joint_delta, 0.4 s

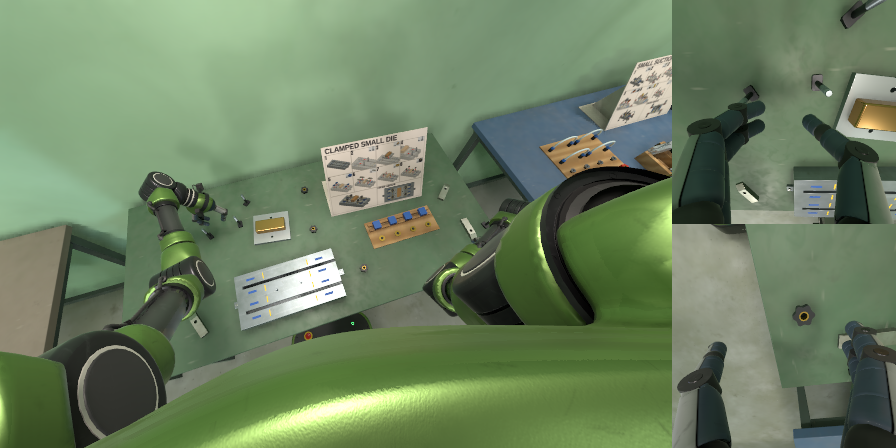R joints 63 11 81 -37 -108 -70, 218 -623 84, 0 0 -100, 100 0 0, 126, tips 0 -75 146, 12 74 147, -12 74 147. L joints 18 29 60 36 -103 72, 610 326 117, 0 3 -100, -8 -100 -3, 41, tips 0 29 146, 12 -29 147, -12 -29 147. Torso joints 814. Base. Camera 96 -16 938, 42 -11 -90, -25 -97 0

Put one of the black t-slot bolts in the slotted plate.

R499501498500500502500 L573456551539672736470t500477493i500518495m500518495 B500500500
